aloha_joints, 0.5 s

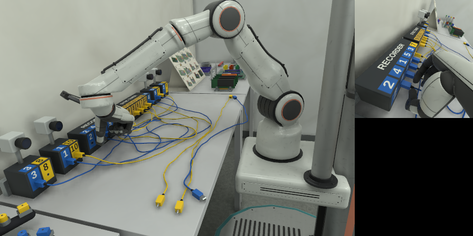R joints -35 29 90 -74 93 122, 653 187 35, 37 -8 -93, -1 -100 8, 7, tips 24 46 155, 25 87 156, 9 62 104, -14 58 93, -30 56 84. Torso joints 344. Base. Camera 84 891 429, 35 -87 -36, -94 -34 -8
[-0.615, 0.510, 1.565, -1.295, 1.624, 2.123, 0.05, 0.024, 0.046, 0.155, 0.025, 0.087, 0.156, 0.009, 0.062, 0.104, -0.014, 0.058, 0.093, -0.030, 0.056, 0.084, 0.344, 0.000, 0.000, 0.000]

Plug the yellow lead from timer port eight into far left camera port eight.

[-0.631, 0.451, 1.608, -1.292, 1.631, 2.110, 0.06, 0.024, 0.045, 0.154, 0.025, 0.088, 0.156, 0.008, 0.062, 0.106, -0.014, 0.057, 0.094, -0.030, 0.056, 0.084, 0.344, -0.001, 0.000, 0.001]
